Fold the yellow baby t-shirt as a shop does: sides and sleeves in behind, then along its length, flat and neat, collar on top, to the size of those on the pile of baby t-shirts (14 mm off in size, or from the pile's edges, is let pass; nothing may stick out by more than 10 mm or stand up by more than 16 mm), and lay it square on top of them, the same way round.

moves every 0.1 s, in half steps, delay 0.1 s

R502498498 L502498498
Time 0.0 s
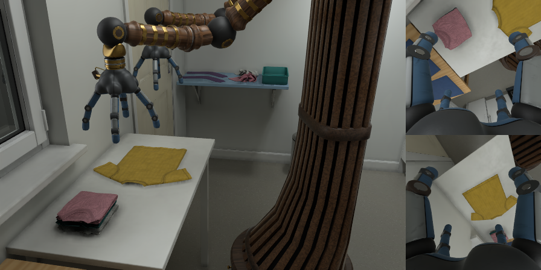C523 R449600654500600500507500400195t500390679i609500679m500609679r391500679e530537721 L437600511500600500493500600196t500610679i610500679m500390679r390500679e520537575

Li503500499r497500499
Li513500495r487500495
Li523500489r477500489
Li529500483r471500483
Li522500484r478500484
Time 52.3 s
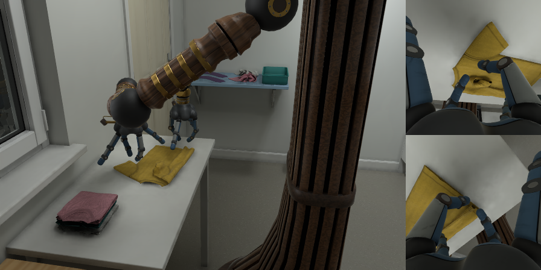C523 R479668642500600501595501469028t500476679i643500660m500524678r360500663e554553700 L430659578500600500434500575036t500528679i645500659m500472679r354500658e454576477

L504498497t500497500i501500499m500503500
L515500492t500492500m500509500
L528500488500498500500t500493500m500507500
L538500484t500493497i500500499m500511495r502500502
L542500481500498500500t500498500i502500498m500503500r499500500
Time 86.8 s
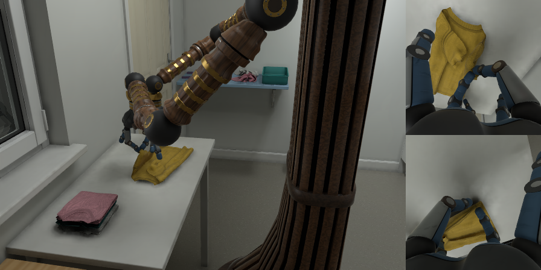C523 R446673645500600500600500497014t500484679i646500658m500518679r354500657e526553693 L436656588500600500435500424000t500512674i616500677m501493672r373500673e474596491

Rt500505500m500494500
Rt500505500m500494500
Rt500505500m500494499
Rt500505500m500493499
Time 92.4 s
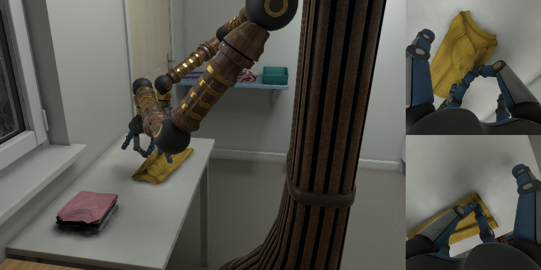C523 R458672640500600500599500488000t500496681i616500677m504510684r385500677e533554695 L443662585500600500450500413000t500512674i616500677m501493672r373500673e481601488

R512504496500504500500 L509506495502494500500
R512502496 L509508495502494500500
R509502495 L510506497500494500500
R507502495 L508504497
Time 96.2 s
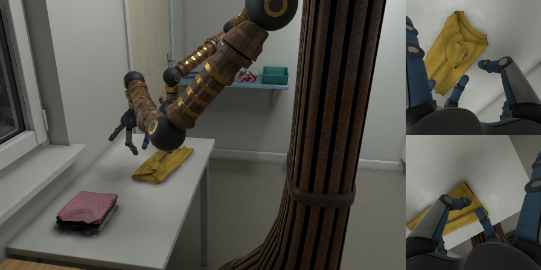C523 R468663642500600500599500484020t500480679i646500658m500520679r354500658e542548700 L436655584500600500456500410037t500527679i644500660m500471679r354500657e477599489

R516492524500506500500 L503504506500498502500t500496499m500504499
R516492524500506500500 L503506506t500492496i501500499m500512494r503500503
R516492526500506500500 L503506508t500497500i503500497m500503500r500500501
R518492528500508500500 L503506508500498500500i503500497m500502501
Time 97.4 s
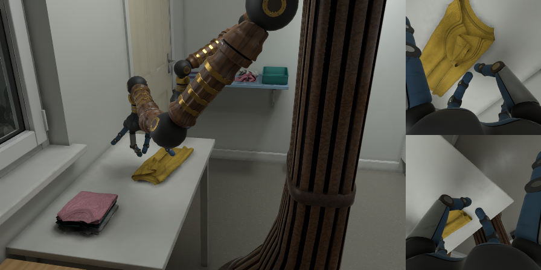C523 R479658663500600500595500468020t500480679i646500658m500520679r354500658e561541705 L437661590499600500460500408012t500516679i647500657m500484679r356500659e477598493

R521490533500510500500 L504512501500498500500
R519490533502508500500 L506514501500498500500
R519490531502508500500 L506514501500498500500i502500498
R519492531500510500500 L506516499500496500500
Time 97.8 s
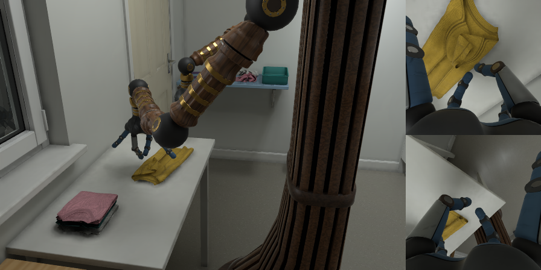C523 R483656671500600500592500462020t500480679i646500658m500520679r354500658e568538706 L438664591500600500462500408012t500516679i644500659m500485678r356500659e478599494

R519492531500510500500 L508518497
R521490529500510500500 L510520498500496502500i503500497
R518490528500508500500 L510520498
R518492528500508500500 L512516498500498500500
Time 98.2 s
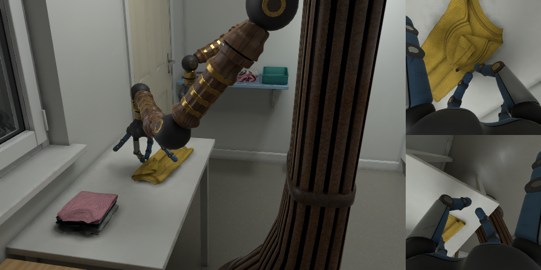C523 R487655678500600500589500455020t500480679i646500658m500520679r354500658e574536707 L440669591499600500465499406012t500516679i644500660m500484678r356500659e480600494

R518492526500508500500 L510510498
R516492524500508500500 L512504496
R516492524502508500500 L515500494
R515492520502508500500 L519500493e503504493
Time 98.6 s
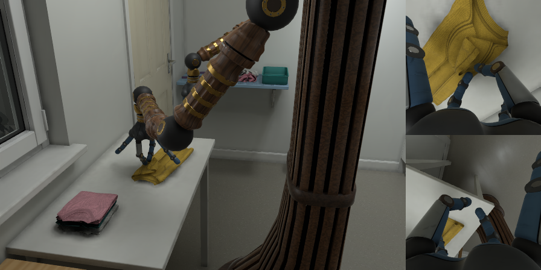C523 R490654684500600500586500449020t500480679i646500658m500520679r354500658e579534707 L442671591499600499465499406012t500516679i644500660m500484678r356500659e482602494

R515492520500508500500 L523500490e505504491
R515494520500508500500 L525500490
R515494518500508500500 L523498488
R513494518500508500500 L523498488
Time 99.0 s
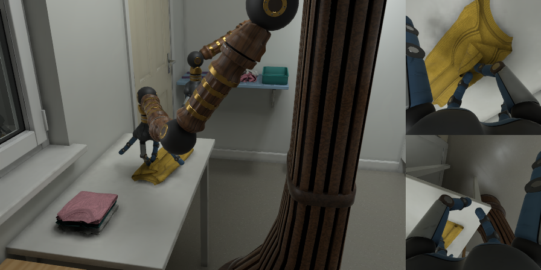C523 R493653689500600500583500444020t500480679i646500658m500520679r354500658e583532706 L447671589499600500465499406012t500516679i644500660m500484678r356500659e484603492

R513492520500508500500 L521498489
R513494518500506500500 L521500489
R513494516502506500500 L520498487
R512494514502506500500 L520498487
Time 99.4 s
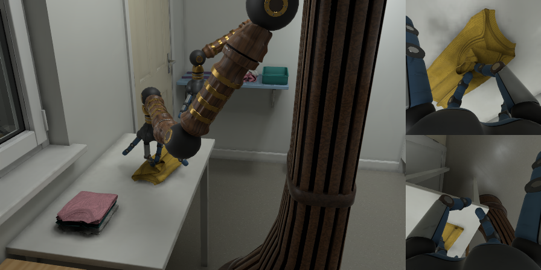C523 R496652693500600500580500440020t500480679i646500658m500520679r354500658e587531706 L451671587499600500465499406012t500516679i644500660m500484678r356500659e488606490

R512494514500506500500 L520496487
R512494514500506500500 L518498487
R510494513500506500500 L519498489
R510494511500506500500 L519498489
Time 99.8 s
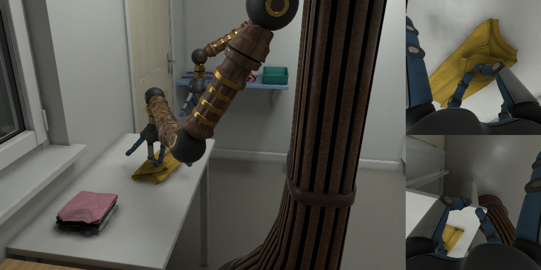C523 R498651697500600500577500436020t500480679i646500658m500520679r354500658e589530706 L455671585499600500465499406012t500516679i644500660m500484678r356500659e491608487

R510496511500506500500 L517498489
R510496511500506500500 L517500489
R507496509500504500500 L517500489
R507496507502504500500 L515500490
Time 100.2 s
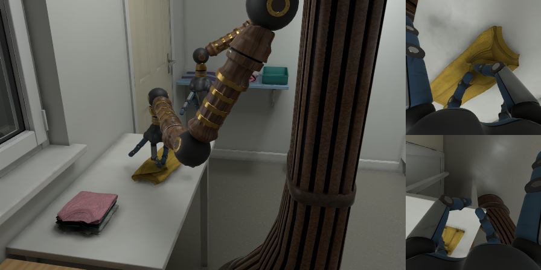C523 R500650700500600500574500433020t500480679i646500658m500520679r354500658e592530705 L458671583499600500465499406012t500516679i644500660m500484678r356500659e495610486

R507496507502504500500 L515500490
R507496505500504500500 L515500490
R507496503500504500500 L513500490
R507496503500504500500 L513502492
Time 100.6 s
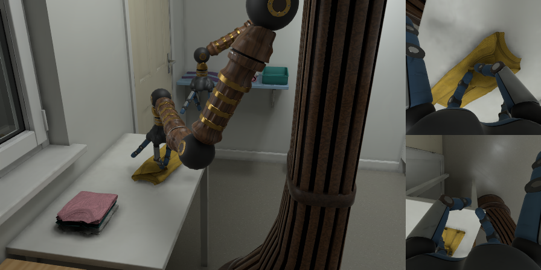C523 R501650702500600500572500430020t500480679i646500658m500520679r354500658e593529705 L461671581499600500465499406012t500516679i644500660m500484678r356500659e498612484

R505496503500504500500 L513502492
R505496503 L511500492
R504498501500502500500 L509500493
R504498501 L509500493
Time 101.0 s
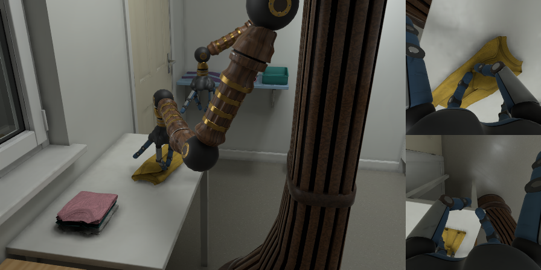C523 R502650703500600500570499429020t500480679i646500658m500520679r354500658e594529705 L463671580499600500465499406012t500516679i644500660m500484678r356500659e500613483

R504496499500502500500 L509500493
L507500495
R502498498
hold
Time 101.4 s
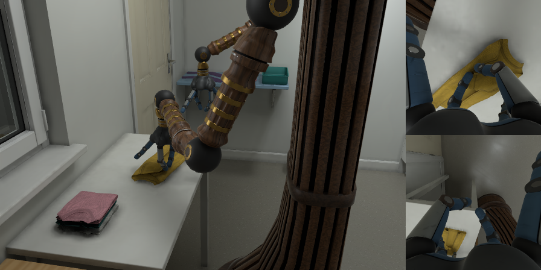C523 R502649703500600500569499428020t500480679i646500658m500520679r354500658e594529705 L465672579499600500465499406012t500516679i644500660m500484678r356500659e502614483

hold
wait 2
L508498497t500506500m500494501
L514498496502498500500t500508500m500491501
L516498496
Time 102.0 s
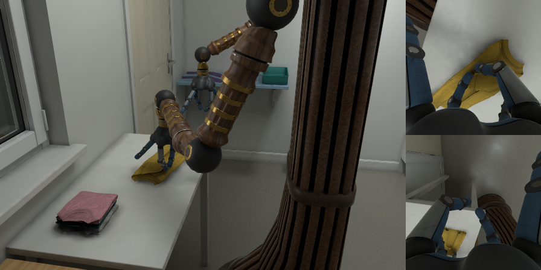C523 R502650703501600500569499428020t500480679i646500658m500520679r354500658e594529705 L465672579499600500465499406018t500519679i644500660m500482679r356500659e503614482

L515496494m500496500
L515494494
L513494492
L511494490
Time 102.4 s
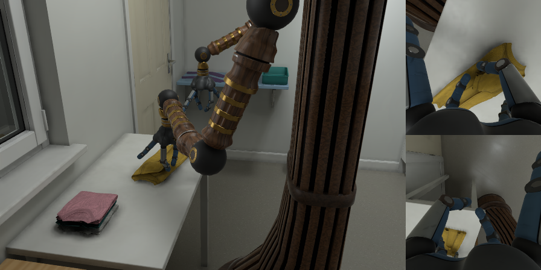C523 R502650703501600500569499428020t500480679i646500658m500520679r354500658e594529705 L468671578500600500466500406028t500524679i644500660m500476679r356500659e506615482

L508492489
L504488485
L497484482e495498491
L490478477
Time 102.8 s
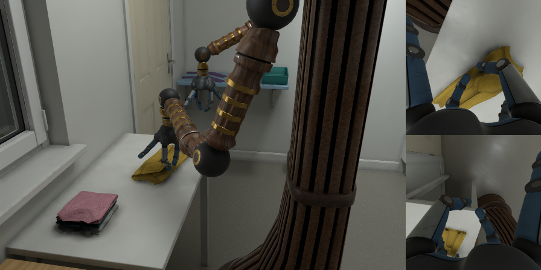C523 R502650703501600499569499428020t500480679i646500658m500520679r354500658e594529705 L469669576500600500466500406028t500524679i644500660m500476679r356500659e509616481

L486474474
L482474474
L480476475
L478484477
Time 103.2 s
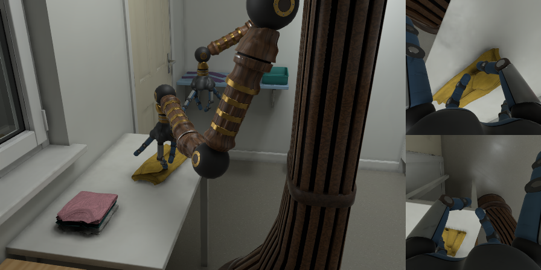C523 R502650703501600500569499428020t500480679i646500658m500520679r354500658e594529705 L465664571499600501466500406028t500524679i644500660m500476679r356500659e508616478

L477492483
L478498485
L476500488
L474500488
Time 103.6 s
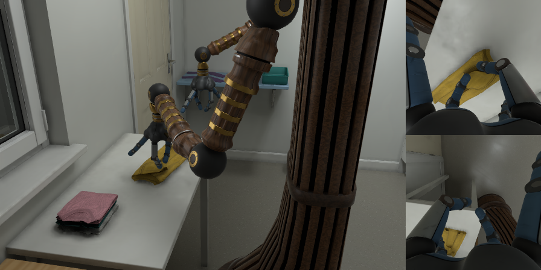C523 R502650703501600500569499428020t500480679i646500658m500520679r354500658e594529705 L460662568500600500466500406028t500524679i644500660m500476679r356500659e506615476

L474500490
L476502489
L474504490
L474506490
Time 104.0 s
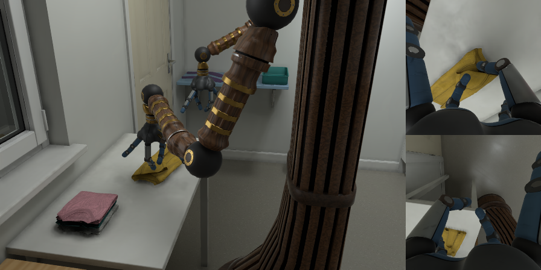C523 R502650703501600500569499428020t500480679i646500658m500520679r354500658e594529705 L454663566500600500466500406028t500524679i644500660m500476679r356500659e503614475

L474506492
L477506493
L479506495
L481506495
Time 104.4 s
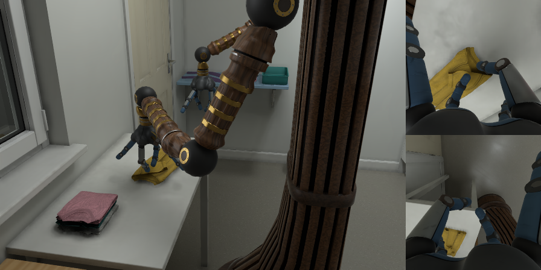C523 R502650703501600500569499428020t500480679i646500658m500520679r354500658e594529705 L449665565500600500466500406028t500524679i644500660m500476679r356500659e499612475

L483506495
L491504497
hold
hold
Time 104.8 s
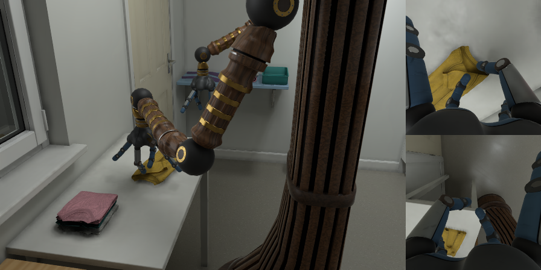C523 R502650703501600500569499428020t500480679i646500658m500520679r354500658e594529705 L445666565500600500466500406028t500524679i644500660m500476679r356500659e497611475

L502498498
L502500498
L500504498502500500500
L502508498
L502510498502500498500
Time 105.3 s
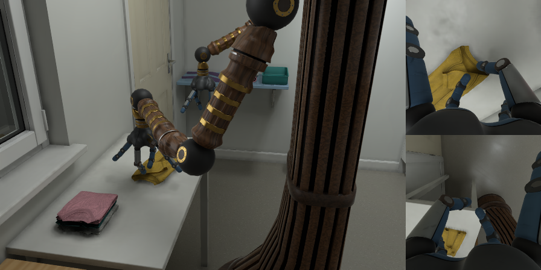C523 R502650703501600500569499428020t500480679i646500658m500520679r354500658e594529705 L445667565500600501466501406028t500524679i644500660m500476679r356500659e497612475

L502512500
L500514500502500500500
L500514500504500499500
L502514498504500499500
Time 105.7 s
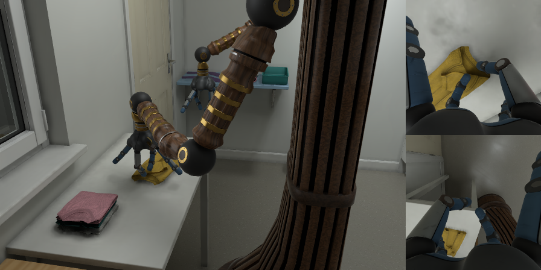C523 R502650703501600500569499428020t500480679i646500658m500520679r354500658e594529705 L445670565501600502466502406028t500524679i644500660m500476679r356500659e498612475

L502516498
L500516500502500500500
L500512500504500499500
L500510498
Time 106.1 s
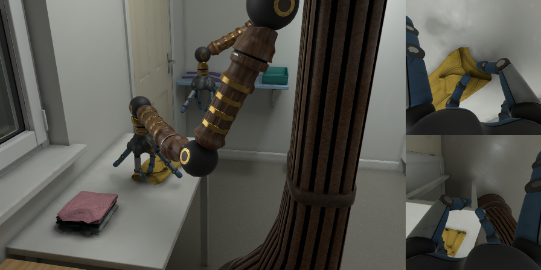C523 R502650703501600500569499428020t500480679i646500658m500520679r354500658e594529705 L445673565502600504466504406028t500524679i644500660m500476679r356500659e500613475

L502508498502500500500
L502504498
hold
hold
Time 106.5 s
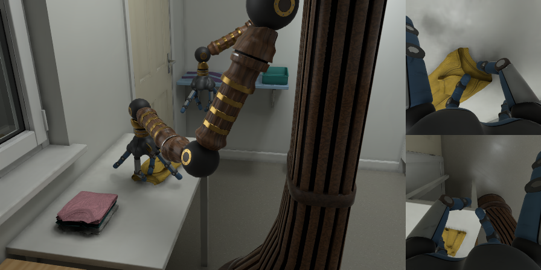C523 R502650703501600500569499428020t500480679i646500658m500520679r354500658e594529705 L445675566502600505466506406028t500524679i644500660m500476679r356500659e501613475

hold
L502502498
L502504498
L502504500
L502504500
L502504498
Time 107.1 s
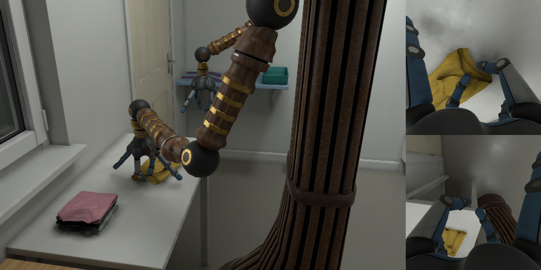C523 R502650703501600500569499428020t500480679i646500658m500520679r354500658e594529705 L445676566502600505466505406028t500524679i644500660m500476679r356500659e501613475

L502504498
L502502498
L502502498
L502502498
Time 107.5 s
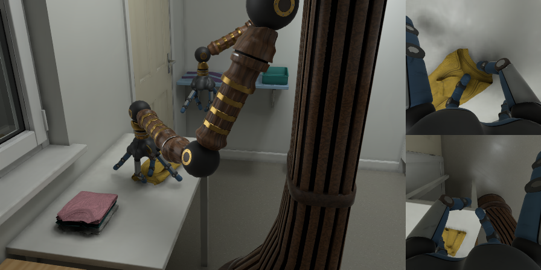C523 R502650703501600500569499428020t500480679i646500658m500520679r354500658e594529705 L445677566502600505466505406028t500524679i644500660m500476679r356500659e501613475

hold
L502502500
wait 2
L502504498
hold
Lt500499501i502500498m500502500r498500498
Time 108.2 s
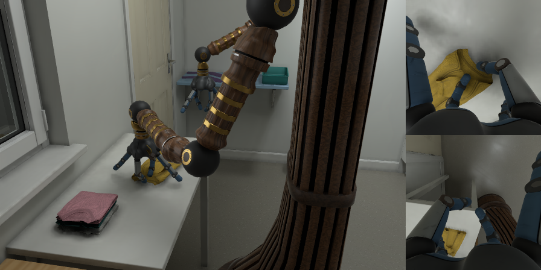C523 R502650703501600500569499428020t500480679i646500658m500520679r354500658e594529705 L445677566502600505466505406028t500523678i644500660m500476679r356500659e501613475

L504502499t500497499m500505498r499500499
L504502501t500493496i499500501m500512494r502500501
L505504503t500487493i496500503m500520489r505500504
L502502502t500484491i493500505m500523486r506500505
L502500502t500484490i492500506m500523484r505500504
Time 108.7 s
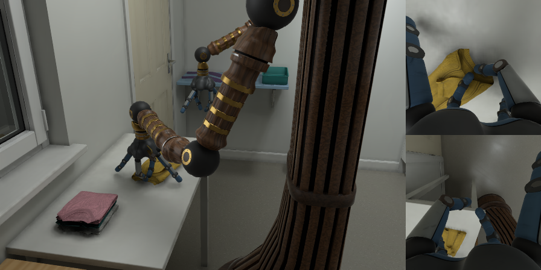C523 R502650703501600500569499428020t500480679i646500658m500520679r354500658e594529705 L445678566502600505466505406001t500512673i640500663m500492671r363500665e501613475

L502500502t500488492i492500506r504500503
L504502501i492500505m500516489r504500503
L502498498t500507507i512500490m500487510r488500490
Lt500503503i513500490m500494505r488500490
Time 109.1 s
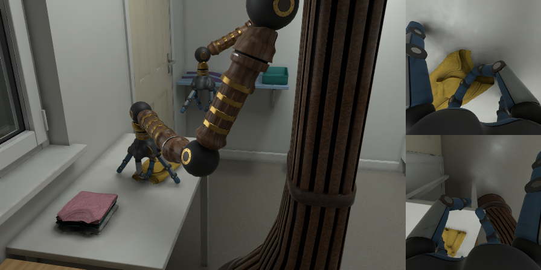C523 R502650703501600500569499428020t500480679i646500658m500520679r354500658e594529705 L446678567502600505466505406000t500510673i630500670m500496669r368500669e501613476

Lt500490496i505500496m500510495r493500494
Lt500478486i492500506m500530479r502500502
Lt500481489i492500506m500526482r506500504
Lt500508504i508500494m500488506r495500496
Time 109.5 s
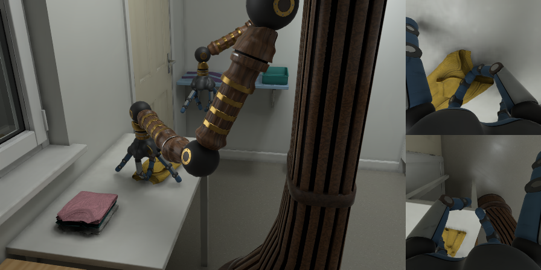C523 R502650703501600500569499428020t500480679i646500658m500520679r354500658e594529705 L445678567502600505466506406000t500508675i636500665m500495673r363500665e501613476

L502498498t500509504m500487506r492500493
L501492496t500513503m500484505r491500492
L501488496498500500500t500512503r496500496
L501488496m500493501
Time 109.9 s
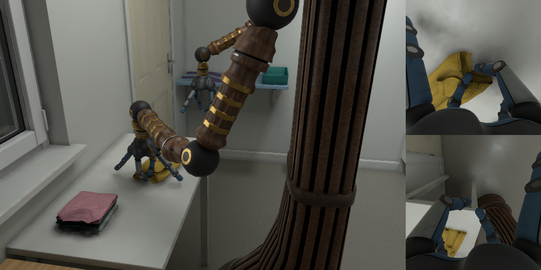C523 R502650703501600500569499428020t500480679i646500658m500520679r354500658e594529705 L445677567502600505466505406018t500519678i644500659m500482678r359500662e501613475

L501486496498500502500t500502500
L501488496498500502500m500499501
Lt500499500
L502496498498500500500
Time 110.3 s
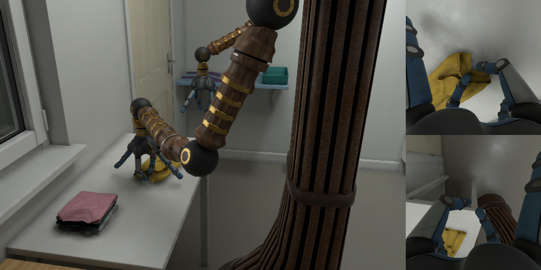C523 R502650703501600500569499428020t500480679i646500658m500520679r354500658e594529705 L445675566501600503466504406026t500523679i644500659m500477679r359500662e500613475

Lm500500499
L499498496498500500500
hold
L502498498498500502500
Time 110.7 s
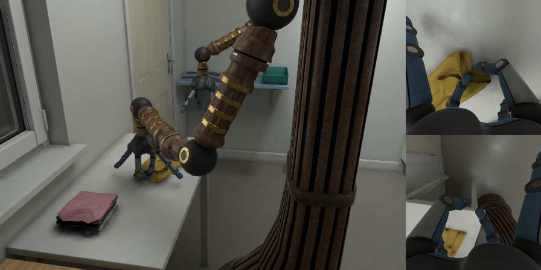C523 R502650703501600500569499428020t500480679i646500658m500520679r354500658e594529705 L445674566501600502466502406025t500522679i644500659m500478678r359500662e499612476

L502498498
hold
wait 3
L502500498
L502504500
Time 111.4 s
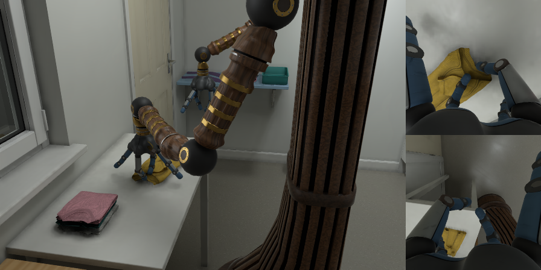C523 R502650703501600500569499428020t500480679i646500658m500520679r354500658e594529705 L445674566500600501466501406025t500522679i644500659m500478678r359500662e499612476

L504508501
L502508502
L502506500
L502504498
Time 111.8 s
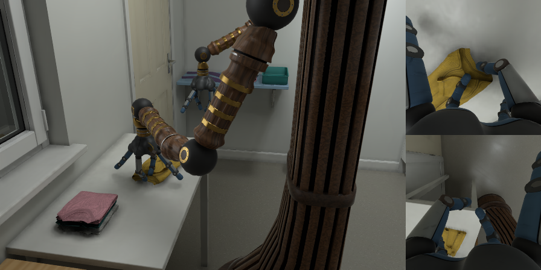C523 R502650703501600500569499428020t500480679i646500658m500520679r354500658e594529705 L445676567500600501466501406025t500522679i644500659m500478678r359500662e499612476

L502506498
L502506498
L502506498m500500501
hold
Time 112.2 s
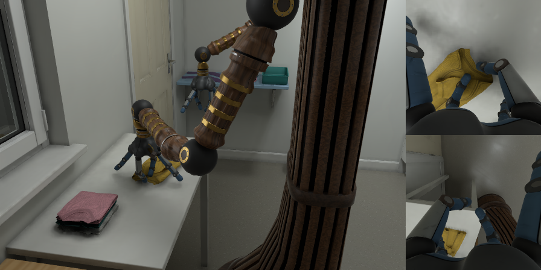C523 R502650703501600500569499428020t500480679i646500658m500520679r354500658e594529705 L445677567500600501466501406025t500522679i644500659m500478678r359500662e499613476

L504506497
hold
hold
Lm500498501
hold
Lt500501500
Lm500497502
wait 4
Lm500498501
L502506500t500497499i501500499m500503499r496500497
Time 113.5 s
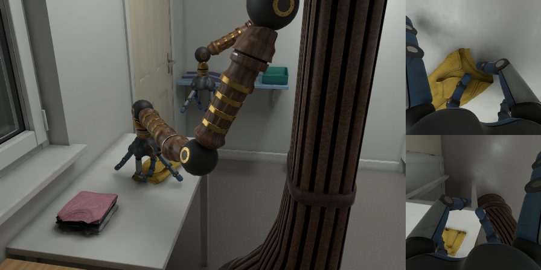C523 R502650703501600500569499428020t500480679i646500658m500520679r354500658e594529705 L445677567500600502466501406024t500522678i644500659m500479678r359500662e500613476

L504506501t500493496i498500502m500510495r499500499
Lt500487493i495500504m500519490r503500502
L504502501t500482489i493500506m500526483r507500505
L502500502t500484490i492500506m500523483r508500506
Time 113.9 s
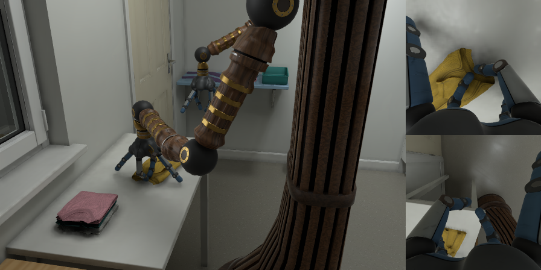C523 R502650703501600500569499428020t500480679i646500658m500520679r354500658e594529705 L446678567500600501466501406000t500512673i639500663m500493671r360500662e499613477

L502502502t500487492i494500504m500518487r508500506
L504504501i495500504r508500505
L504506501t500487492i493500504r508500505
L502510500t500486491i493500504m500517488r508500505
